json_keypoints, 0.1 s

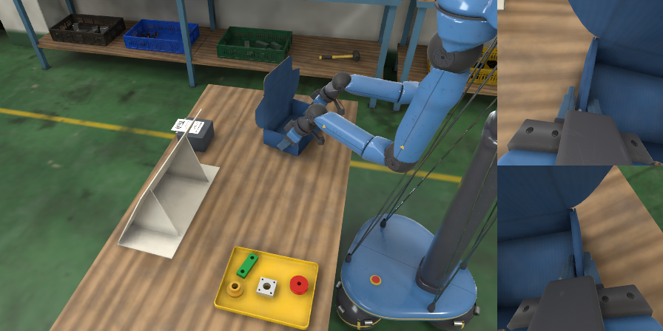R 565 -111 35, 56 1 -83, 1 -100 0, 18. L 560 126 35, 56 1 -83, 2 -100 1, 22. Base. Camera 28 1171 1027, 40 -61 -69, -85 -52 -4
{"right": {"points": [497.4, -111.5, 133.8, 565.1, -91.8, 34.8, 565.4, -129.5, 34.7]}, "left": {"points": [492.7, 125.1, 134.5, 560.3, 104.8, 35.3, 559.6, 146.6, 35.0]}, "base": [0.0, 0.0, 0.000]}

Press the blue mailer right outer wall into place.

{"right": {"points": [472.0, -100.2, 134.4, 539.7, -74.5, 35.5, 540.1, -124.2, 35.4]}, "left": {"points": [467.1, 135.5, 135.1, 535.0, 111.1, 36.0, 534.1, 160.9, 35.7]}, "base": [-0.2, -0.1, 0.000]}
